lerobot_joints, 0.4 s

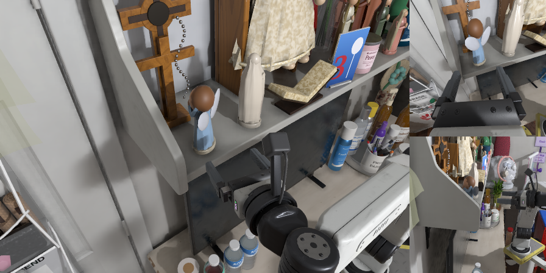R joints -46 8 72 95 -107 82, 483 127 86, 49 -86 -14, -87 -50 0, 68. Camera 466 451 438, 14 -73 -67, -99 -16 -3
{"j1.pos": -46.0, "j2.pos": 7.6, "j3.pos": 71.8, "j4.pos": 95.5, "j5.pos": -107.2, "j6.pos": 81.5, "grip.pos": 99}

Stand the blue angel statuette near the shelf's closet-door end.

{"done": true}
